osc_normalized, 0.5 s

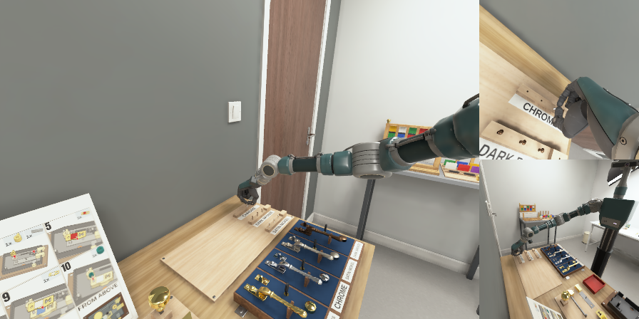R 664 -436 19, 0 -5 -100, 99 -15 0, 0, tips 17 37 106, 19 52 108, 6 43 74, -10 40 65, -22 39 59. Base. Camera 302 313 484, 45 -84 -30, -88 -48 1

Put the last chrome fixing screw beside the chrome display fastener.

[0.001, 0.001, 0.042, 0.000, 0.000, 0.000, 1.00, 0.000, 0.000, 0.000, 0.000, -0.010, 0.000, 0.001, 0.001, -0.023, 0.000, -0.003, -0.017, 0.005, 0.005, -0.027, 0.000, 0.000, 0.000]
